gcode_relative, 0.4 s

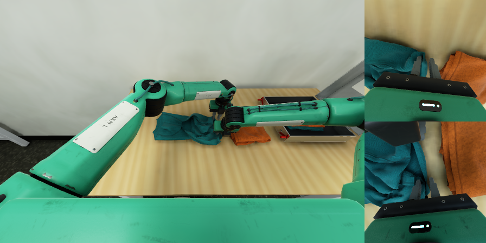R 517 -211 27, 31 -1 -95, -3 -100 0, 22. L 629 -208 29, 3 1 -100, -1 -100 -1, 22. Base. Head 0 50. Camera 133 -2 586, 64 0 -77, 0 -100 0

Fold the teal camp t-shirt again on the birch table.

T1 G91 G1 X-7.3 Y-0.4 Z21.6 A-0.4 B-0.4 C0.0 S22.4
T2 G91 G1 X0.6 Y-0.3 Z22.7 A-0.4 B0.1 C0.0 S21.7
